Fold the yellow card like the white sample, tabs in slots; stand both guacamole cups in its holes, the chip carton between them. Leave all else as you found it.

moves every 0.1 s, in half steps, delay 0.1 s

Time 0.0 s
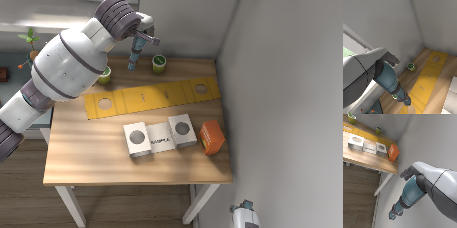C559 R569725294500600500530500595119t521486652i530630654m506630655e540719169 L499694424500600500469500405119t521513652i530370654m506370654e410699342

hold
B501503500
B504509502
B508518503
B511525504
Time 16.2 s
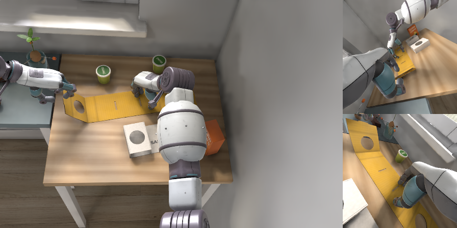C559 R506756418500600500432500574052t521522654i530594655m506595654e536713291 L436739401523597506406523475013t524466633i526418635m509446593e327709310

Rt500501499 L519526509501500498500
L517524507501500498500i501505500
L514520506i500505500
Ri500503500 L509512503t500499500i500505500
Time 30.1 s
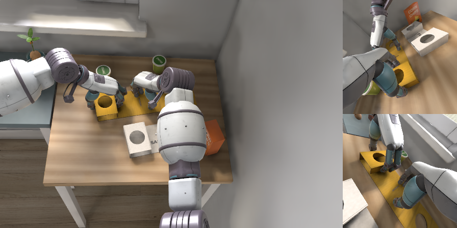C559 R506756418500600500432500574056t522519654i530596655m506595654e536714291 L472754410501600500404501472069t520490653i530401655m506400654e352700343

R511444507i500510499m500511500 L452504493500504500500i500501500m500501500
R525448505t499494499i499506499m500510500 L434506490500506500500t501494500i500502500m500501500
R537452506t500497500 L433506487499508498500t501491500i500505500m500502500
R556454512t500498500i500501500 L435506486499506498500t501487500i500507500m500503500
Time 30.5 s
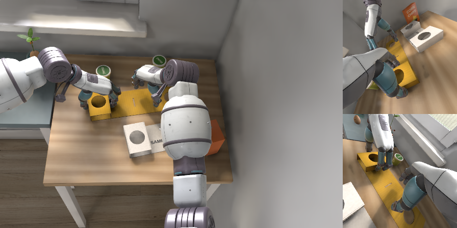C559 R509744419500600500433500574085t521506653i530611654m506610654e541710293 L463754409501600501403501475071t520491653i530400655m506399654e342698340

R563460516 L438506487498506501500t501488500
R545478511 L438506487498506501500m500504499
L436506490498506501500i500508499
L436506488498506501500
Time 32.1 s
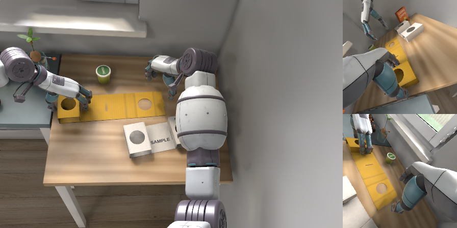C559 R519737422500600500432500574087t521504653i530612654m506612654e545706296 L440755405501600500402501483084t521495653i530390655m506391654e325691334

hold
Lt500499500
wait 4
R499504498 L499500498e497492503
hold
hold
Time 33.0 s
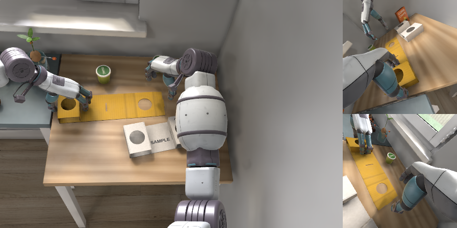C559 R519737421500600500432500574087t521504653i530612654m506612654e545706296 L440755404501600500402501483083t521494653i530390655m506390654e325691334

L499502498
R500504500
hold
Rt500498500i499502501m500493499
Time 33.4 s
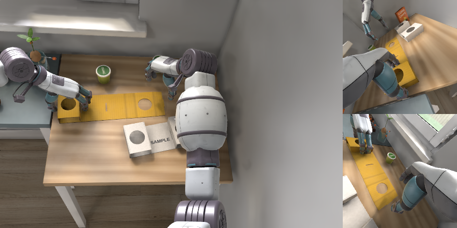C559 R519737422500600500432500574087t521504653i530612654m506612654e545706296 L440754404501600500402501483083t521494653i530390655m506390654e325690334

Rt500493501i496508501m500473489
Rt500487500i494510500m501449463
Rt500486498i493513497m502454447
Rt500490498m502475455
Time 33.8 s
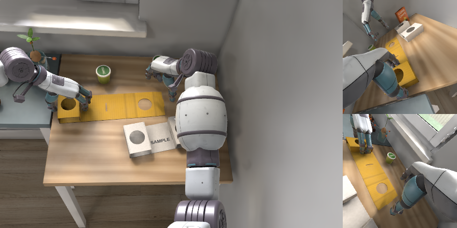C559 R519737422500600500432500574081t521493654i525622655m507568628e545706296 L440755404501600500402501483083t521494653i530390655m506390654e325690334

Rm501494476
hold
Ri500501500
hold
R499500498500494500500t500507501i500489502 L500488500
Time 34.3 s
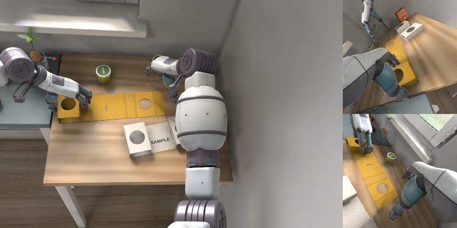C559 R519737422500600500432500574085t521486652i522629652m508555593e545706296 L440755404501600500402501483083t521494653i530390655m506390654e325690334

R498500494501482502500t500511501i500485502 L502460499501496502500
R497500490501470504500t500512501i500485501 L502440501499492504500t500496500i500503500m500503500
R499502490502464506500t500511500i500489500 L502446499499488504500t500494500i500506500m500506500
R499504490502462506500t500510500i500490500 L500468500499482504500t500494500i500509500m500505500
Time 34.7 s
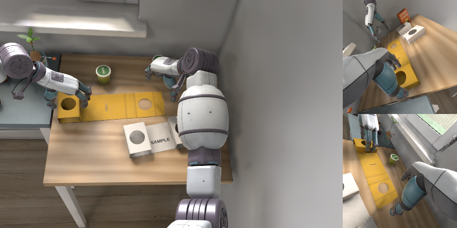C559 R519737421499600500425499566067t522497653i522615654m508555593e546705297 L440748404500600500402500480082t521493653i530391655m506391654e324688336

R500506492501462504500t500511500i500490495 L499486498499474502500t500495500i500505500m500505500
R500504492501464504500t500509498i501489489 L500494500500466500500t500495500i500505500m500505500
R500504494499464504500t501510492i502490485 L499498498501462498500t500499500i500501500m500501500
R500508494499464504500t502511484i503491486 L499500498502460499500t500495500i500504500m500501500
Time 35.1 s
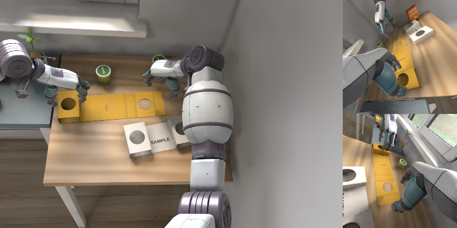C559 R519738419496600501410496543046t522510653i522600649m508555593e547701301 L440743404498600499407498463067t522486653i530399655m506398654e322688334

R499508496499464504500t502510483i501497492 L499498498500462500500t500498500i500501500m500502500
R501508496501464504500t501505490i501498497 L500498500500462500500i500502500m500501500
R501510498501462504500i500500499 L500500500502462499500i500499500m500502500
R503512497499462504500t500503499i500497499m500500498 L501500498502462499500m500501500
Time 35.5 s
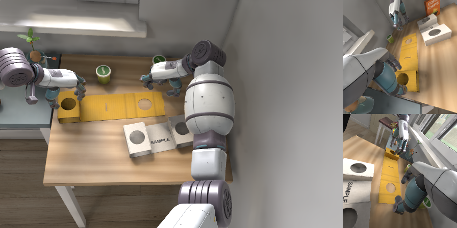C559 R519740417492600501402492516030t524523635i525592635m508555593e546695309 L440743404499600499423499436062t522483653i530402655m506400654e323694329

R501512498499464504500t500501498i500499500m500500499 L501500496502462499500
R502516499501468504500t500500501i500499500 L499500498502460499500
R502524499501474502500t500502500i500498500m500500499 L499502498501462502500
R504538501500484500500t500501499i500501500m500500501 L499502498501462502500
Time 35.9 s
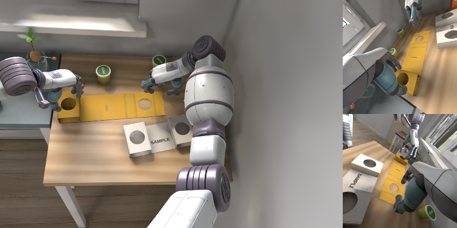C559 R519742417489599499401489493028t524524634i525590635m508555592e544691314 L440743404501600500441500419062t522483653i530401655m506401654e325698325

R506558500 L502498499501462502500
R506564498 L499502498501466502500
R504540499500500500500
hold
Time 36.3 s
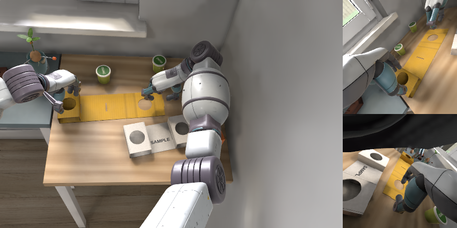C559 R520753417489599498402489486027t524526633i525591635m508555593e540689318 L440743404500600499464499407062t522483653i530401655m506401654e331705321

L500498500500500500500
L499502498500500500500
R500502500
L502500499
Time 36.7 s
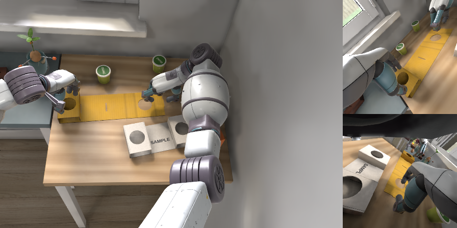C559 R520754417489599498402489486027t524526633i525591635m508555593e540689318 L440743404500600500466500406062t522483653i530401655m506401654e331706321

hold
hold
R500498500
L502498501
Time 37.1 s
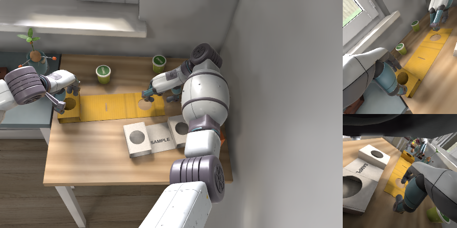C559 R520754417489599499402489486027t524526633i525591635m508555593e540689318 L440743404500600500466500406062t522483653i530401655m506401654e332706321

hold
hold
hold
R500516506 L498516501500498500500
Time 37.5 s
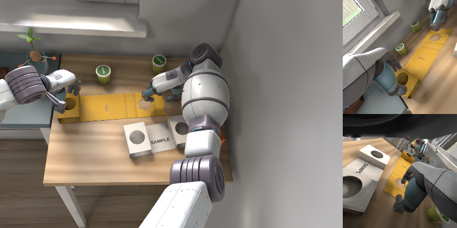C559 R520754417489599499402489486027t524526633i525591635m508555593e540689318 L440743404500600500466500406062t522483653i530401655m506401654e332706321

R501530510500498500500 L496528501500496500500
R498534509 L498534499
R500526506 L498524501e497502497
R501518502 L498520499
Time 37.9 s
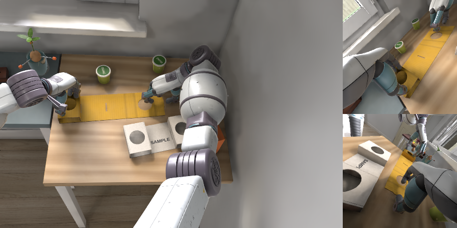C559 R520759419488599498402488485027t524526633i525591635m508555593e537687321 L440746404500600500468500405062t522484653i530401655m506401654e332707320

R500514500 L498524499
L498526499
R501504504
hold
Lt500499501i499500500
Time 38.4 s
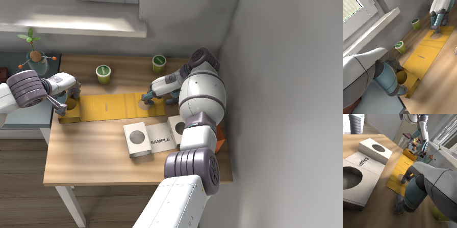C559 R520761418489599499402489485027t524526632i525591635m508555593e536687322 L440747404501600500468500405062t521483653i530401655m506401654e332707320

R499502504t501499501 Lm500499501
R495500506
R489498505t501499502 L498526501
R487498504
R487498504
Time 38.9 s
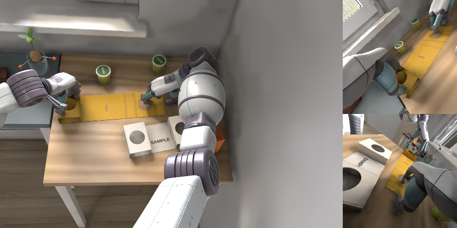C559 R519761418489599498402489485027t525525633i525591635m508555593e536687322 L440746404500600499468500405062t521483653i530401654m505401654e332707321

R491492505
R495484504
R495474504t499501499
R493466504
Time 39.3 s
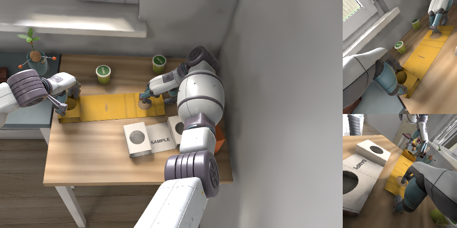C559 R518759418489599498402489485029t525524635i525591635m508555593e537688321 L440746404500600499468500405062t521484653i530401654m505401654e332707321

R490462503t499502498 Lm501499501
R486458502
R480454502t499503498
R471452500t499503498
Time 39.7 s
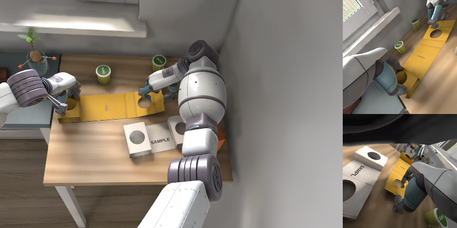C559 R517751418489599499402489486029t525524634i525591635m508555593e539689319 L440746404500600500468500405062t521484653i530401654m506401654e332707321

R462452499 Li500499501m501498502
R451454498
R446460495t499502499
R442468494 Li500498500
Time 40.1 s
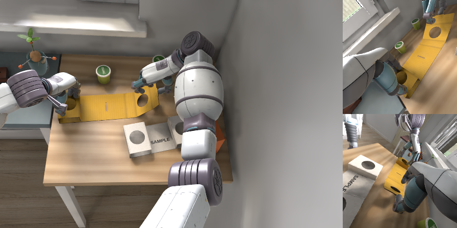C559 R509741417489599499402489485027t525526632i525591635m508555593e539691317 L440746404500600500468500405062t521484654i530402655m506401655e332707321

R438476496t498501500e503502495 Lt500499500m500497501
R436478496e508498498
R438486496t499500501
R438496494
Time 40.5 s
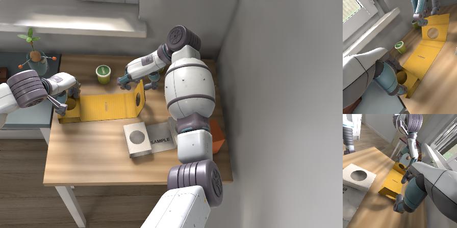C559 R497735415490599499402489485026t523527632i525591635m508555593e539692316 L440746404500600500468500405062t521484653i530401655m506401655e332707321

R435504492e484512496
R436508494t500500501i500499500e498502499 Lt500499500
R451510496t501499500i501495500e502498499
R477508499e500502500 Lm499497501
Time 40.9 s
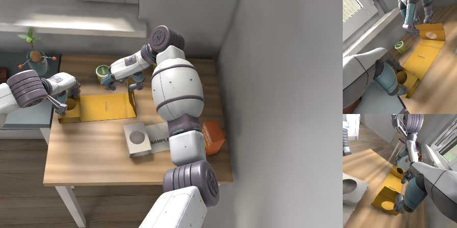C559 R484736413489599498402489485026t523526633i525590635m508555593e537694316 L440746404500600500468500405062t521484653i530401655m506401655e332707321

R516496506t501500500i500495500
R552488512i500495500
R575488515t500502500i500499500m500500499 Li501498499m500496501
R580498516t500504499i500499499m500500497
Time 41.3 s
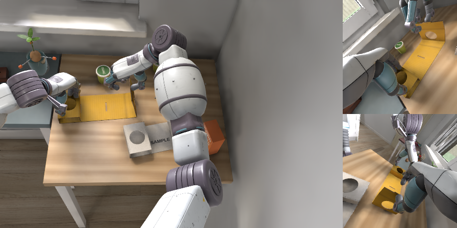C559 R489734414489599499402489485023t524526633i526584635m508555593e539693316 L440746404500600500468500405062t521484653i529401655m506401655e332707321

R577506514499500502500t500506499i500497499m501499496
R573506514497500505500t501506499i501496499m501500496 Lt500498500i500501500
R571508514498500507500t501505499i501495499m500500496
R567512515498500509500t500505499i500496499m500500497 Lm499496501
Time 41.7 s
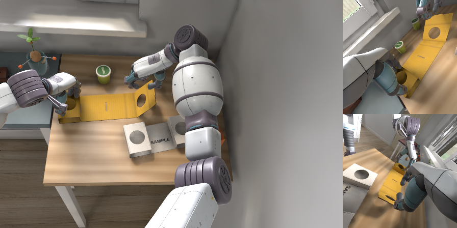C559 R505734416486599498402486485015t525532632i526581634m509554588e543689317 L440747404500600500468500405063t521484653i530400654m506401654e332707321

R562516513497500511500t499498501i499502501m500500505
R556516512497500511500t499498501m500500506
R534512509t500499502
R512508505501500502500t500501501i500501501 Li500501501m500496502
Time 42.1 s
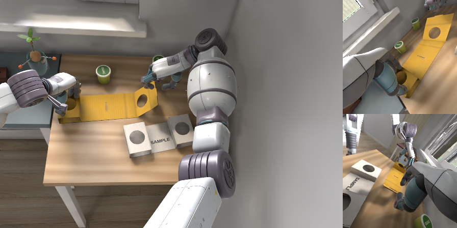C559 R517737418477597496404477486015t524533633i526582635m509554592e545683320 L440747404500600500468500405062t521484653i530401654m506401654e332707321

hold
Li499500501
hold
hold
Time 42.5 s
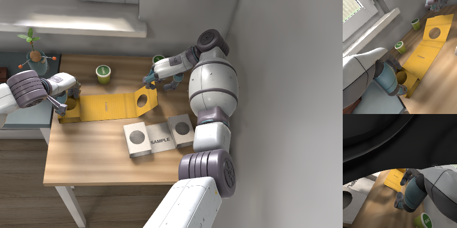C559 R517737418478597497404478485014t524534634i526582635m509554593e545683320 L440746404501600500468500405062t521483653i530401655m506401655e332707320

R502506506
R502508508 Lt501498501
hold
hold
Li500500499
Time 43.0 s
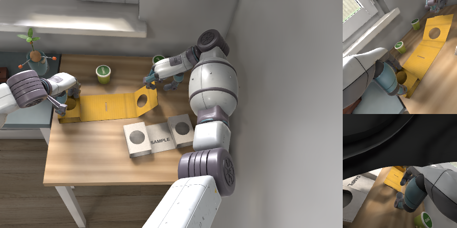C559 R517737419478597497404478485014t524534634i526582635m509554593e545683321 L440746404501600500468500405062t521483653i530401655m506401655e332707321

Lm500495501
R499506504
R497520505499498502500 Lt501498500
R493536504t500502500i500498500
R490540503499500502500t500505500i500495500
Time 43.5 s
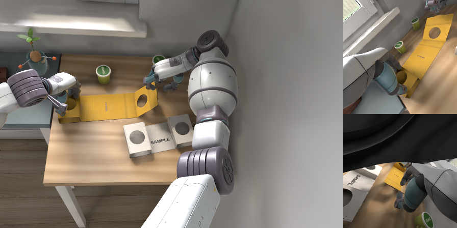C559 R517739419477597497404477485014t524534634i526582635m509554593e544683321 L440746404500600499468500405062t521483654i530401654m506401654e332707321

R487534504499500502500 Lt501499500
R484524503499500502500i501495500
R481518499499500502500t500502500i501495500
R487512500i501495500 Lt501499500
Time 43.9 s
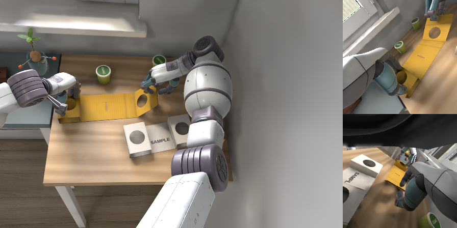C559 R514745419475597496404475485006t524539634i527576635m509554593e540683323 L440746404500600500468500405062t521483653i530401654m506401654e332707321

Rt500503500i500495500 Li500500501
Rt500504500i500495500
Rt500504500i500495500
Rt500504500i501495500 Li500499500
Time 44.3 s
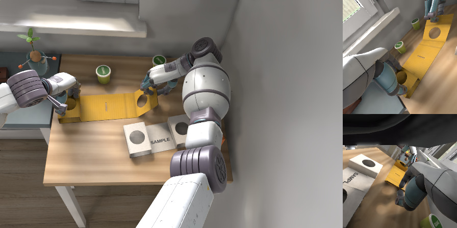C559 R513746419475597496405474485000t524542634i527570636m509554593e540684323 L440746404500600500468500405062t521483653i530402655m506400654e332707321

Rt500502498i500498498 Lm500496502
Rt501507496i501494496m500500497
R496502501t501512493i502489493m500499496
R479484500502500491500t502513494i503488493m500500496
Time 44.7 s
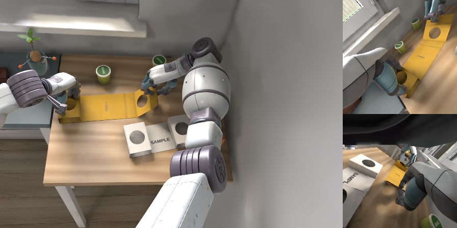C559 R513746419474597496405474485000t524544633i527569635m509554591e540684323 L440746404500600500468500405062t521483653i530401655m506400655e332707321

R461466497503500482500i503487493m500500496 Li500499500
R448458495504500478500i502487493m500500496 Lt501498500
R450462492503500476500t500510496i499487492m500500496e514510483
R450470492503500476500i498487492m500500496 Li500499500
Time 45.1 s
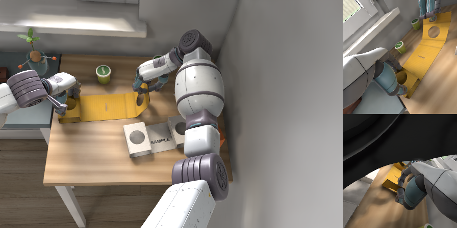C559 R504738417488599498402488485000t525548632i531566635m509554585e542688318 L440746404500600500468500405063t521484653i530401655m506401655e332707321

R450476494503500476500t501511496i499487492m500500496
R446484495503500474500
R444488496505498469500t503511495i503487492m500501497
R440492495506498465500
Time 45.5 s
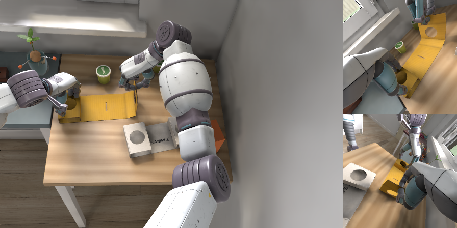C559 R496735416505600501401505485000t524548633i529566636m509554581e542689317 L440746404500600500468500405063t522484653i530400655m506401655e332707321

R438496494506500463500 Lm499496501
R442498494505500461500 Li500501500
R451500496505500461500 Lt500498500
R470502498505500461500e487476527
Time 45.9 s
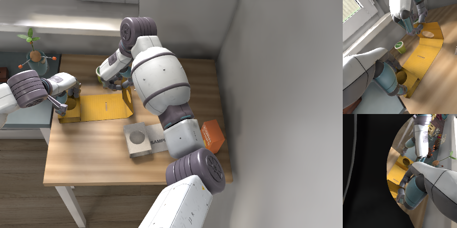C559 R485734414532595505406532485000t524548633i528566636m509555579e538688320 L440746404500600500468500405063t522484653i530400655m506400654e332707321

R492504502506500463500e503460530
R530508508505498461500e516458525 Lt500497501
R560514513506498463500e517468514
R571524514505500467500e514482506
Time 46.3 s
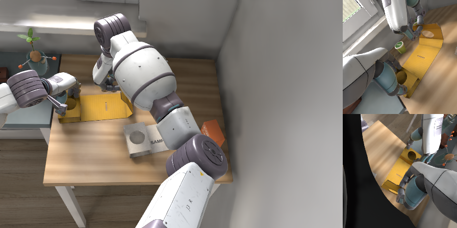C559 R487734415556582509419557487000t524548633i528566636m509555579e538681326 L440746404500600500468500405062t522483653i530400655m506400654e332707321

R567528513503500470500
R560540511504500472500 Lt500498500m500497502
R555550511505500474500
R545550510503500476500 Lt500499500
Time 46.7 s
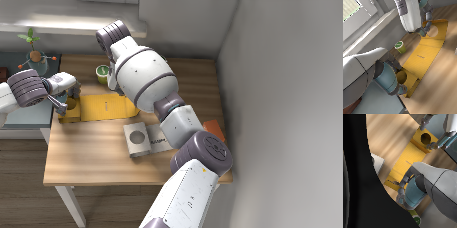C559 R501740417572568512432573489000t524548633i528566636m509555579e540678327 L440746404500600500468500405062t522483654i530401655m506400654e332707321

R531544507504500478500
R518532505502500480500
R511522503502500487500
R503508503499500504500
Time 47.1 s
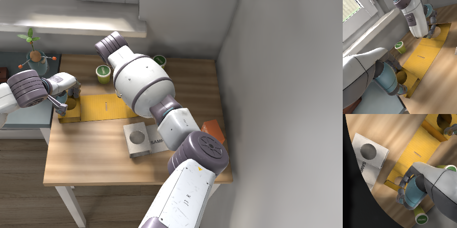C559 R508747418581557513444582491000t524548633i528566636m509555579e538679327 L440746404500600500468500405062t522483653i530401655m506400655e332707321

R499496502496500522500
R490482501495500533500 Lm499497501
R481472499494500537500
R470460498493500540500 Lt500499500
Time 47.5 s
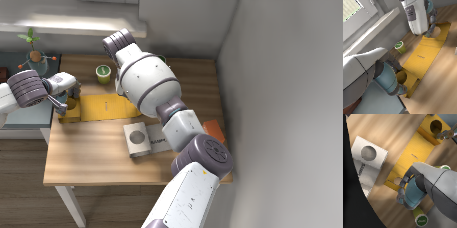C559 R506745418572569512432573490000t524547633i528566636m509555579e541680325 L440746404500600500468500405062t521483653i530401655m506400655e332707321

R466454498493500538500 Lm500498501
R477468499495500525500i503486491m500501499
hold
R499502502 Lt500499500
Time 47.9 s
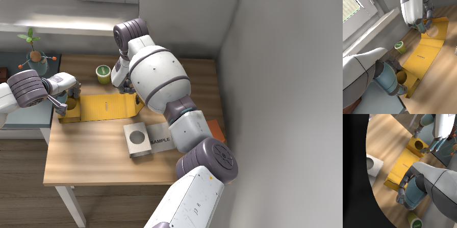C559 R500738417555583509418556487000t524547633i528566636m509556579e544680323 L440746404500600500468500405062t521483653i530401655m506400654e332707321

hold
Li500499500
Rt502510496i502488493
Rt502503505i500498506m500497510
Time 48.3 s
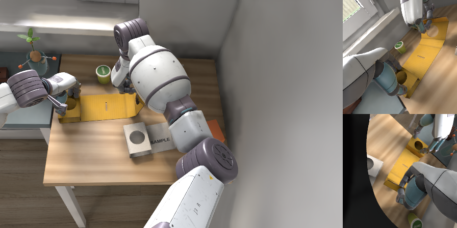C559 R500738417556583509418556487000t525547633i529565636m509556579e544680323 L440746404500600500468500405062t521483653i530401655m506400654e332707321

Rt500481518i497526519m499502539
R501504502t497453520i500549519m497535566
Rt497446512i501555509m497565561
Rt499463502i503537498m499568533
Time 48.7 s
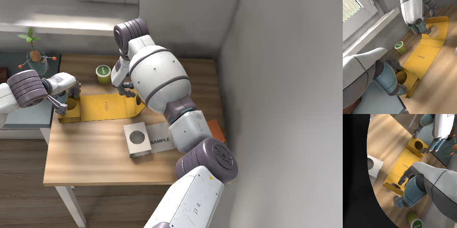C559 R500738417556583509418556487052t523516654i528604657m506571637e544680323 L440746404500600500468500405062t521483653i530401655m506400654e332707321

Rt499482497
Rt499492498i500506498m500518500 Lm500499502
Rm500507499
hold
